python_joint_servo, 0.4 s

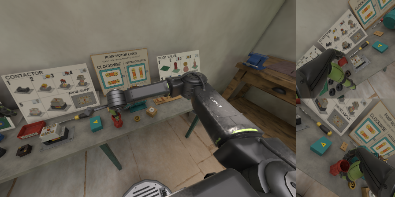R joints 89 16 -95 103 -128 77 -99, 485 40 94, -1 0 -100, 98 21 -1, 39, tips 15 20 124, 24 73 125, 5 75 126, -10 40 62, -21 39 56. L joints 3 100 18 121 89 -72 36, 407 372 260, 0 0 -100, -100 0 0, 96, tips 15 12 123, 21 -106 124, 4 -106 125, -13 -107 122, -28 -104 102. Torso joints 365. Base. Head -18 43. Camera 101 -24 539, 70 -23 -68, -31 -95 0
right.servo_j([1.553, 0.287, -1.655, 1.802, -2.241, 1.339, -1.732])
right.gripper.move(0.039)
right.move_thumb(0.015, 0.020, 0.124)
right.move_index(0.024, 0.073, 0.125)
right.move_middle(0.005, 0.075, 0.126)
right.move_ring(-0.010, 0.040, 0.062)
right.move_little(-0.021, 0.039, 0.056)
left.servo_j([0.059, 1.753, 0.311, 2.110, 1.557, -1.251, 0.623])
left.gripper.move(0.096)
left.move_thumb(0.015, 0.012, 0.123)
left.move_index(0.021, -0.106, 0.124)
left.move_middle(0.004, -0.106, 0.125)
left.move_ring(-0.013, -0.107, 0.122)
left.move_little(-0.028, -0.104, 0.102)
torso.move(0.365)
base.move(0.000, 0.000, 0.000)
head.move(-0.318, 0.744)

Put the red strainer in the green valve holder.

right.servo_j([1.644, 0.403, -1.593, 1.888, -2.134, 1.395, -1.777])
right.gripper.move(0.024)
right.move_thumb(0.017, 0.044, 0.118)
right.move_index(0.022, 0.059, 0.122)
right.move_middle(0.006, 0.059, 0.121)
right.move_ring(-0.010, 0.040, 0.058)
right.move_little(-0.021, 0.040, 0.054)
left.servo_j([0.058, 1.755, 0.312, 2.111, 1.557, -1.251, 0.625])
head.move(-0.316, 0.744)
